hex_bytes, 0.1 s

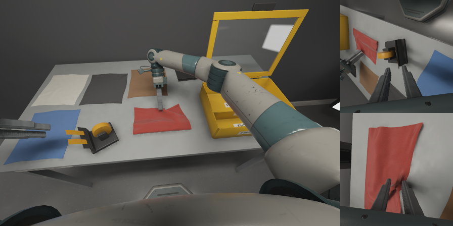R -52 578 457, 5 84 -54, -8 54 84, 28. L -457 427 223, 52 79 34, -66 62 -43, 29. Base. Head -6 54. Camera 1459, 0 81 58, 100 0 0

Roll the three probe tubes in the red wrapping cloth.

7EF80D7A17C78167F4C75800800800800800800C61800800800800800
